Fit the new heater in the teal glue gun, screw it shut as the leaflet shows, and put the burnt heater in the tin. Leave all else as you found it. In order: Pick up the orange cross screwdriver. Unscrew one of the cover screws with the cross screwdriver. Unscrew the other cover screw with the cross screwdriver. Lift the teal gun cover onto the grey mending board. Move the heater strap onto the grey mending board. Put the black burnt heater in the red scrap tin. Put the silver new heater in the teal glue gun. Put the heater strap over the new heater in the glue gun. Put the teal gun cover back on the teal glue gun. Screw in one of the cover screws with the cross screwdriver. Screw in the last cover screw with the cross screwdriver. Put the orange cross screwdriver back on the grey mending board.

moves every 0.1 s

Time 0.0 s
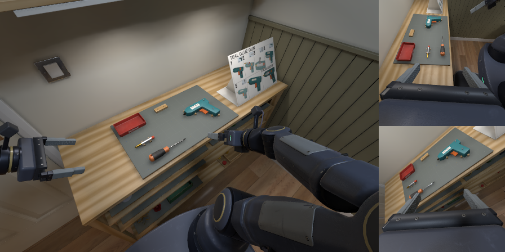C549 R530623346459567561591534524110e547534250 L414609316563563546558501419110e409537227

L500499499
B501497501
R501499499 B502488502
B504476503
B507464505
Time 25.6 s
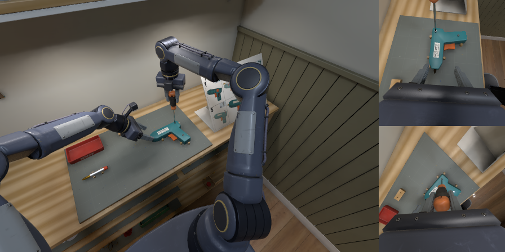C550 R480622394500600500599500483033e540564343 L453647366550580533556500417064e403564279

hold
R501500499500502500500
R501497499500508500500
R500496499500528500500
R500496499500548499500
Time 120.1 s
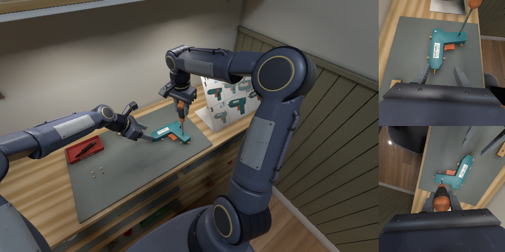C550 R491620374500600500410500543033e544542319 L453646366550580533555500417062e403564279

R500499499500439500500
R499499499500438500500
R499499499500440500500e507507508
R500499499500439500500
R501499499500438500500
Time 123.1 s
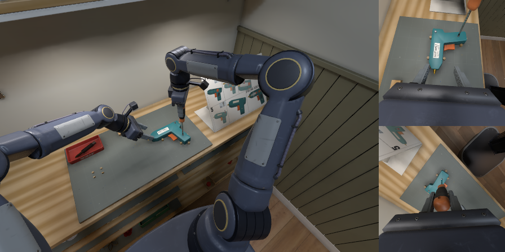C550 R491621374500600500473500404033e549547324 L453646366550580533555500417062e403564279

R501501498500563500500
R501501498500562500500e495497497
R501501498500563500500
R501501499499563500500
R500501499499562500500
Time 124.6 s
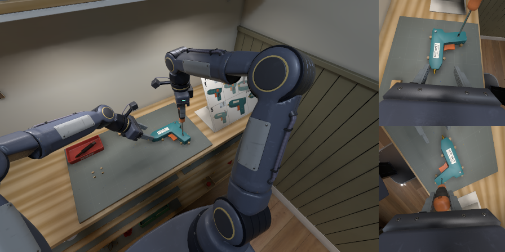C550 R491621374500600500480500598033e541541317 L453646366550580533555500417062e403564279

hold
R500498498500498501500
R500496498500491501500
R500496499499472500500
R500497499499452500500 L500499499
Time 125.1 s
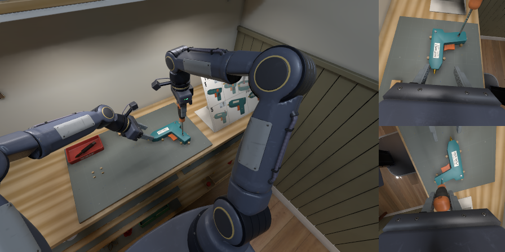C550 R491621374500600500454500589033e542541317 L453646366550580533555500417062e403564279

R500498499500442500500
R501499499500440500500
R501499499500438500500
R500499499500439500500e507506507
R500499499501439500500
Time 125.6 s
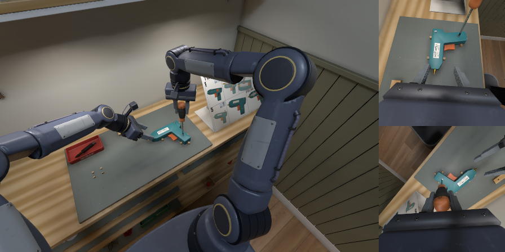C550 R491620374500600500400500500033e545543319 L453646366550580533555500417062e403564279

R500499499500440500500
R499499499500438500500
R499499499500438500500
R500499499501439500500e507507508
R500499499501440500500
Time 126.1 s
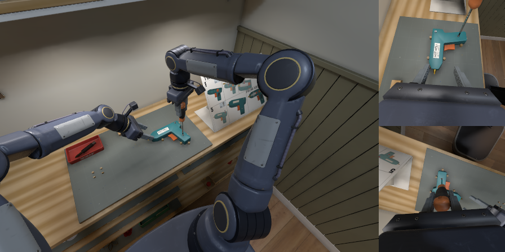C550 R491620374500600500456500410033e548545322 L453646366550580533555500417062e403564279

R500500499500438500500
R500499498500440500500
R500499498500440500500
R500499498500440500500e507509509
R499499499501439500500
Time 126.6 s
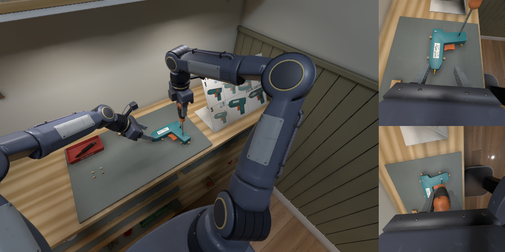C550 R491620374500600500560500420033e552549326 L453646366550580533555500417062e403564279

R500499499501438500500
R500499498500439500500
R500499498500438500500e507513511
R500499499500439500500
R500500499500444500500
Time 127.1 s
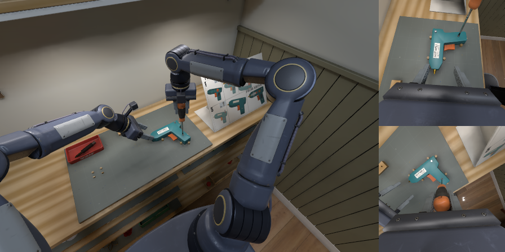C550 R491620374500600500598500518033e556554330 L453646366550580533555500417062e403564279

R500501499500464500500
R499504498500490500500
R500503499500522500500
R500502498500547500500
R500502499500559500500e493492495
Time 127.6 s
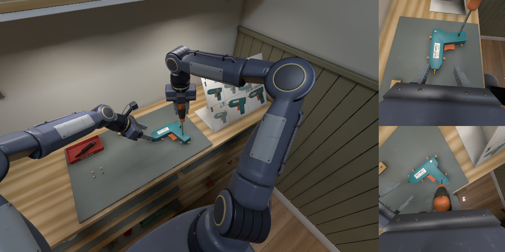C550 R491621374500600500600500495033e555554330 L453646366550580533555500417062e403564279

R499501499500563500500
R500501499500562500500
R500501499500564500500
R500501499500563500500
R500501499500562500500e493495496
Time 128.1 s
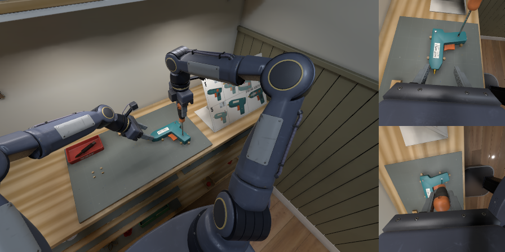C550 R491621374500600500540500408033e551549326 L453646366550580533555500417062e403564279

R500501499500563500500
R500501499500563500500
R500501498500562500500
R501501498500563500500
R501501498500562500500
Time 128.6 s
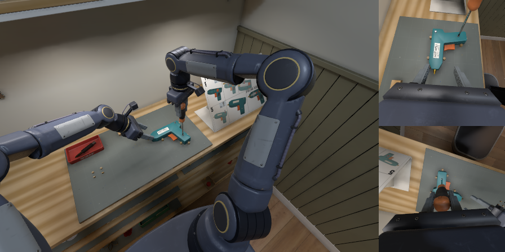C550 R491621374500600500435500424033e548545322 L453646366550580533555500417062e403564279

R500501499500563500500
R500501499500563500500e494497499
R501501499500563500500
R501501498500563500500
R501501498500562500500
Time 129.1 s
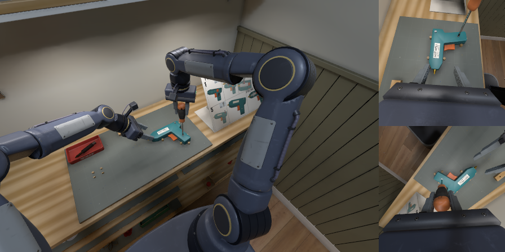C550 R491622374500600501403500525033e545543320 L453646366550580533555500417062e403565279

R500501498500563500500
R500501498499563500500
R500501498499564500500
R500501498500557500500
R500498498500534500500
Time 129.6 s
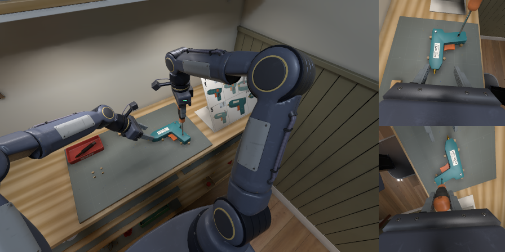C550 R491622374500600501474500597033e541541317 L453646366550580533555500417062e403565279

R500496498500506500500e502502502
R501496499499475500500
R501497499499452501500
R500498499500442501500
R500499499500439500500
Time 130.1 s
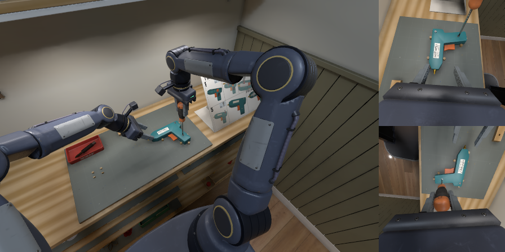C550 R491620374499600500421500562033e543542318 L453646366550580533555500417062e403564279

R500499499500438499500
R500499499500439500500
R499499499500440500500
R500499499500439500500e507506507
R500499499500438500500
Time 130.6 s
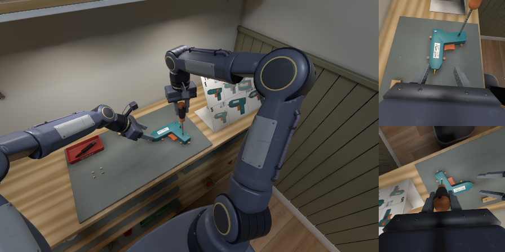C550 R491620374500600500410500456033e546544321 L453646366550580533555500417062e403564279

R500499499500439500500
R499499499501440500500
R499499499500439500500
R500499498500438500500e508508508
R500499499500438500500
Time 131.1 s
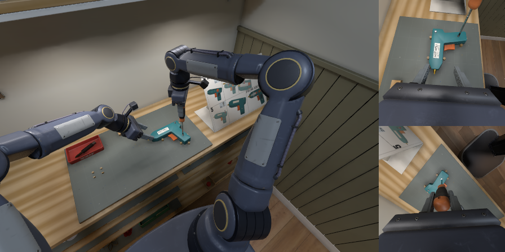C550 R491620374500600500499500400033e549547324 L453646366550580533555500417062e403564279

R500499499500439500500
R499499499500439500500
R500499498500440500500
R500499498500439500500e509510509
R500499498500439500500
